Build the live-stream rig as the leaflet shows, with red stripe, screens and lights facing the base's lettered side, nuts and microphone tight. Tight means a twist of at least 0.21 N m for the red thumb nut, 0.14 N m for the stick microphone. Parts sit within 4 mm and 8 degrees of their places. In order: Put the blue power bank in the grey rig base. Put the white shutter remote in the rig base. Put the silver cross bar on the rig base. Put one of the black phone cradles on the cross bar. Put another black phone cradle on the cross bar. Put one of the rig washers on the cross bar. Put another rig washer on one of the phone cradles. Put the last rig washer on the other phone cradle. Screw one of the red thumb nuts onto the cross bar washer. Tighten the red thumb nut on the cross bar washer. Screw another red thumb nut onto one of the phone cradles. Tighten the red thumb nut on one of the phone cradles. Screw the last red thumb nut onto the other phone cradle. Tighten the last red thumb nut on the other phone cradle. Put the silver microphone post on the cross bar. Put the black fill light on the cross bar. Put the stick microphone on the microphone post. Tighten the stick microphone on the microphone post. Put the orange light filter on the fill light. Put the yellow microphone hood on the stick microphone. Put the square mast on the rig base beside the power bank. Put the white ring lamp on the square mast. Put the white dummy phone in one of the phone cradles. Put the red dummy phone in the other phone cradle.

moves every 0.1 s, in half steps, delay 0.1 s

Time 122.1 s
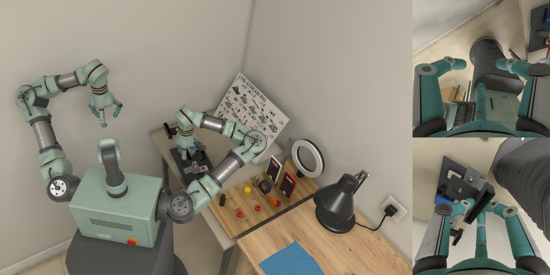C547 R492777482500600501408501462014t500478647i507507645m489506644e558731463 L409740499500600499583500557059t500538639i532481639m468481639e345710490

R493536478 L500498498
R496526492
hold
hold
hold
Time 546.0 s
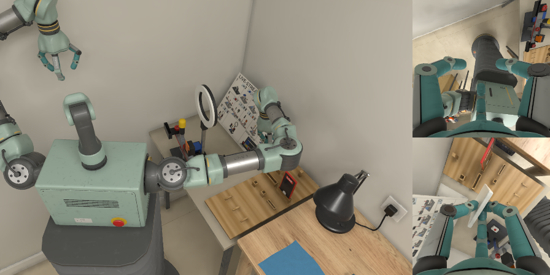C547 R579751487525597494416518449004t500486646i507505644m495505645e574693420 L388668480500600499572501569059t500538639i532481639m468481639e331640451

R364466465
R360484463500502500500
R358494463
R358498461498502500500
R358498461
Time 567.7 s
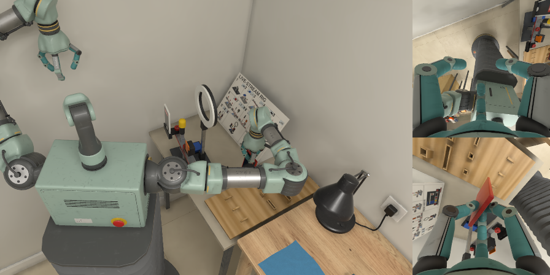C547 R558762473500600500412500453004t500487647i506506645m493506644e576702404 L388668480500600499572501569059t500538639i532481639m468481639e332640451

R362458507500504500500
R362458507500504500500
R362460507500504502500
R362460507500506502500
R362458507
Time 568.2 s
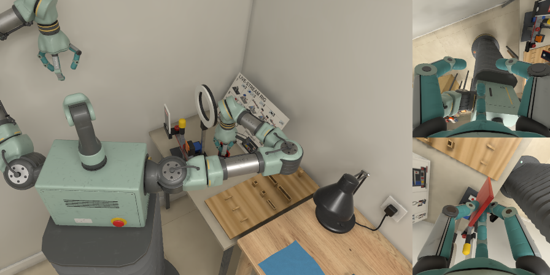C547 R529755475501600500411501455004t500488647i506506645m493506644e574695421 L388668480500600499572501569059t500538639i532481639m468481639e332640451

R362458507500504502500
R362458507500504502500e434456624
R372470507500504500500i491490493e434464616
R390486506500504500500e433474602
R420510502e448494575
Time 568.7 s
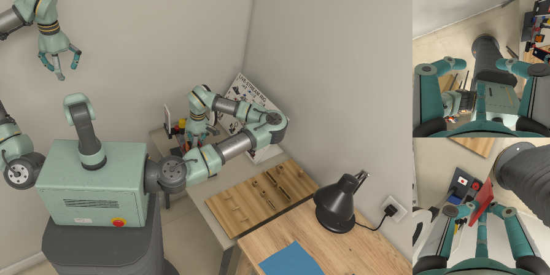C547 R500747477500600500409500458004t500487647i506506645m493506644e563687446 L388668480500600499572501569059t500538639i532481639m468481639e332640451

R456526500500502502500i490491493
R484528497
R498518496
hold
hold
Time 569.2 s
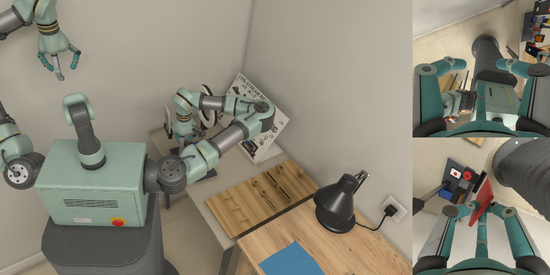C547 R490751478500600500409500459004t500487647i506506645m493506644e557687455 L388668480500600499572500569059t500538639i532481639m468481639e332640451

hold
hold
hold
hold
hold
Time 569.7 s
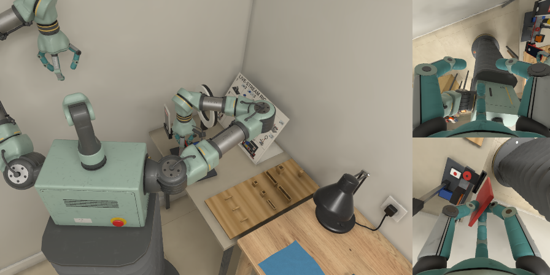C547 R490751478500600500409500459004t500487647i506506645m493506644e557687455 L388668480500600499572500569059t500538639i532481639m468481639e332640451

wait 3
R500498498
hold
hold
R500500504498500494500
R499500510493500488500
R499502514491498482500
R497502516491498482500
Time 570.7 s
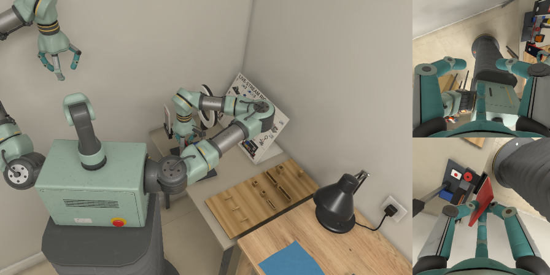C547 R491752479502600499409502459004t500487647i506506645m493506644e555687457 L388668480500600499572500569059t500538639i532481639m468481639e332640451

R499504510495498486500
R498506504
R500506498
R500506496
R500502498
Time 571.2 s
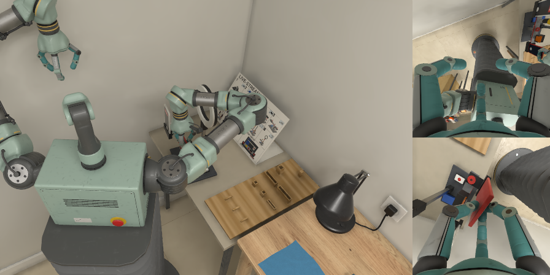C547 R491754481511599495409508458004t500487647i506506645m493506644e551686462 L388668480500600499572500569059t500538639i532481639m468481639e332640451

R498500502
R494498506
R494498506
R496498500504500502500
R500500492506500504500
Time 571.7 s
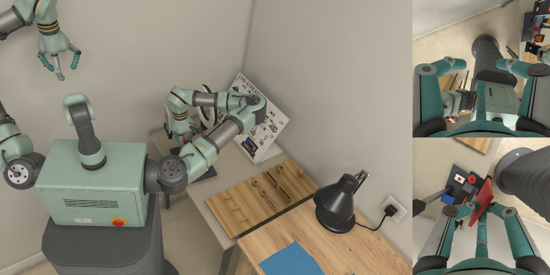C547 R491754482511599495409508458004t500487647i506506645m493506644e550686463 L388668480500600499572500569059t500538639i532481639m468481639e332640451

R505502484510500505500
R507504482510500505500
R507504482510500503500
R505502486508500504500
R501500490
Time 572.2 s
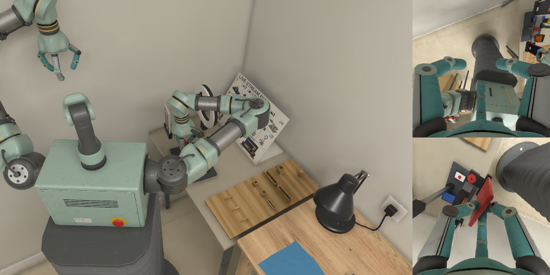C547 R491756480508600501409508459004t500487647i506506645m493506644e553688459 L388668480500600499572500569059t500538639i532481639m468481639e332640451

R500498494
hold
hold
hold
hold
R500508498
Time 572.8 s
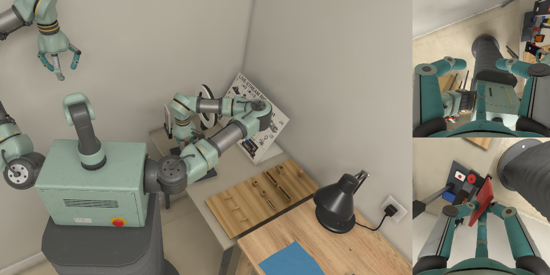C547 R492756479507600503409507459004t500487647i506506645m493506644e555688458 L388668480500600499572501569059t500538639i532481639m468481639e332640451

R500520498
R500526498
R500524498
R498514498
R498506498t500510495i492493494m507494495
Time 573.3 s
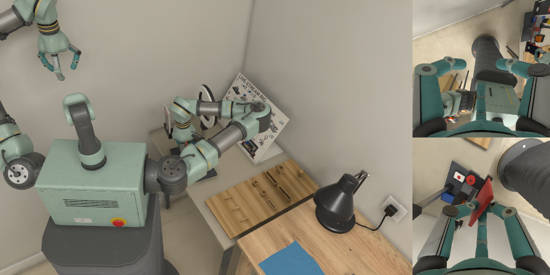C547 R492760479507600503409507459004t500487647i506506645m493506644e555691458 L388668480500600499572500569059t500538639i532481639m468481639e332640451

Rt500504498i497498498m502498498
Rt500499500i501500500m499500500
Rt500498500i502501500m498501500
Rt500497500i503501500m497501500
Rt500496499i504502500m496502500
Rt500493499i510504501m491504501
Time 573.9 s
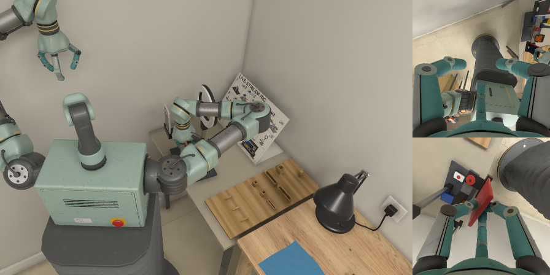C547 R492761479507600503409508459010t500484647i508508645m491508644e554692459 L388668480500600499572500569059t500538639i532481639m468481639e332640451

R500498498i509503501m492503502
Rt500497500
Ri504500501
Rm498500501
hold
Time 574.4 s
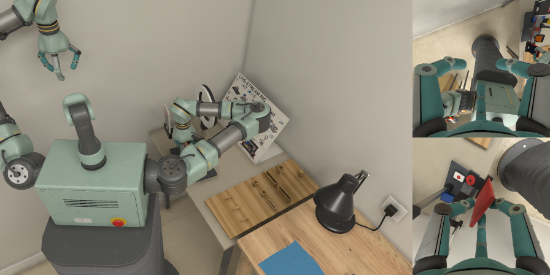C547 R492761479507600503409507459026t500478647i518511646m483511646e555692459 L388668480500600499572500569059t500538639i532481639m468481639e332640451

hold
R500470498
R498442498
R496412498500498500500
R494400496498496500500e497438490
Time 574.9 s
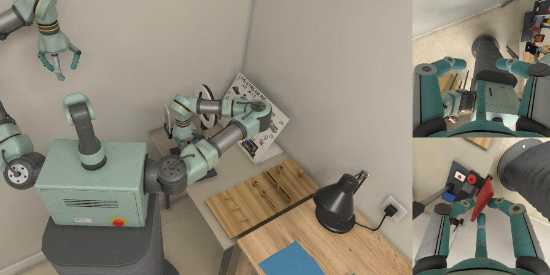C547 R492756480507600503409507459027t500478647i518510647m482511647e555690458 L388668480500600499572501569059t500538639i532481639m468481639e332640451

R490384497498490502500
R482372499496484504500t500497500i504502500m496502500
R470368500496480506500t500488500i511507500m489506500
R454374500496480506500t500480500i517510500m483510500
R434406501496480506500t500483500i515509500m485509500
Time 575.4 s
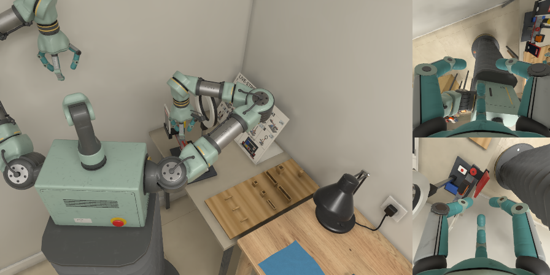C547 R488731480504600502413504450041t500471647i525514647m475514647e553676456 L388668480500600499572500569059t500538639i532481639m468481639e332640451

R420442500496482506500
R422474500496486504500
R438490501498492504500
R462496500
R484498497500498502500
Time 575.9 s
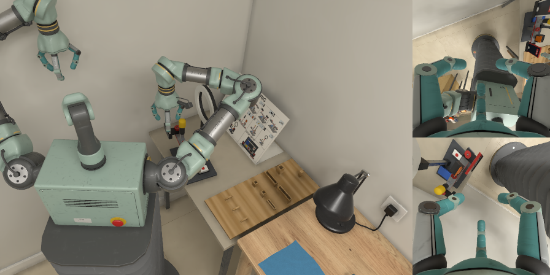C547 R474721480501600500419500441069t500457647i537521647m463521647e542668463 L388668480500600499572500569059t500538639i532481639m468481639e332640451

hold
R502498496
hold
hold
hold
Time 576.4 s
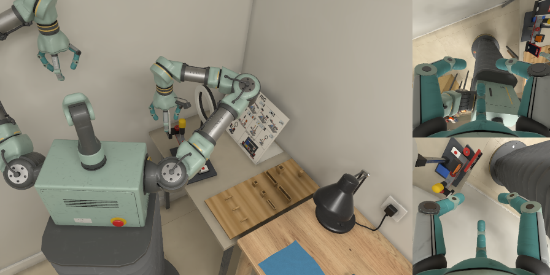C547 R473721480500600500419500441070t500457647i537521647m463521647e541668464 L388668480500600499572500569059t500538639i532481639m468481639e332640451

hold
hold
hold
hold
hold
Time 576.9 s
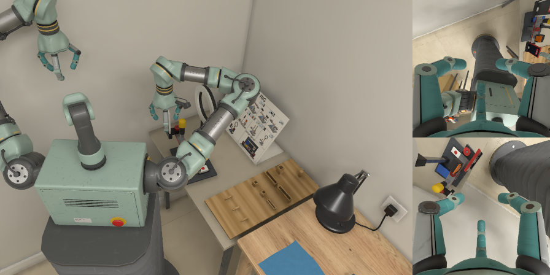C547 R473721480500600500419500441070t500457647i537521647m463521647e541668464 L388668480500600499572500569059t500538639i532481639m468481639e332640451

hold
hold
hold
hold
hold
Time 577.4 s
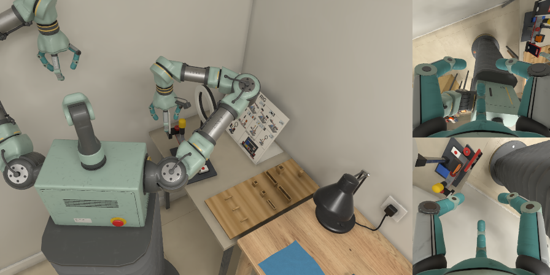C547 R473721480500600500419500441070t500457647i537521647m463521647e541668464 L388668480500600499572500569059t500538639i532481639m468481639e332640451

hold
hold
hold
hold
hold
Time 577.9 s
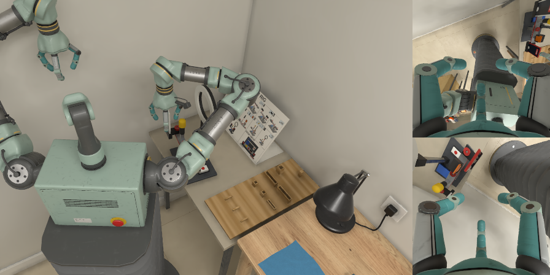C547 R473721480500600500419500441070t500457647i537521647m463521647e541668464 L388668480500600499572500569059t500538639i532481639m468481639e332640451

done
